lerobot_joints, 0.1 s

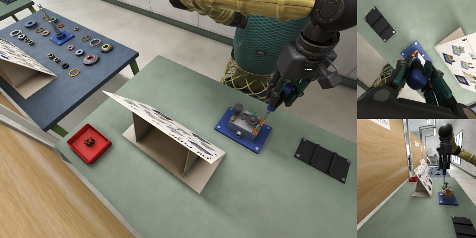R joints 122 15 86 75 -61 -102 -142, 749 75 295, 0 0 -100, 41 -91 0, 30. Torso joints 407. Base. Camera 1121 -19 674, -44 -29 -85, -43 90 -8
{"j1.pos": 122.3, "j2.pos": 15.2, "j3.pos": 86.3, "j4.pos": 75.2, "j5.pos": -60.9, "j6.pos": -102.1, "j7.pos": -141.8, "grip.pos": 27, "t1.pos": 407.0, "forward.pos": 0.0, "left.pos": 0.0, "turn_left.pos": 0.0}

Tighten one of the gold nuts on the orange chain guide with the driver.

{"j1.pos": 122.3, "j2.pos": 15.3, "j3.pos": 86.2, "j4.pos": 75.6, "j5.pos": -60.9, "j6.pos": -102.0, "j7.pos": -141.5, "grip.pos": 0, "t1.pos": 407.0, "forward.pos": -0.2, "left.pos": 0.1, "turn_left.pos": 0.0}
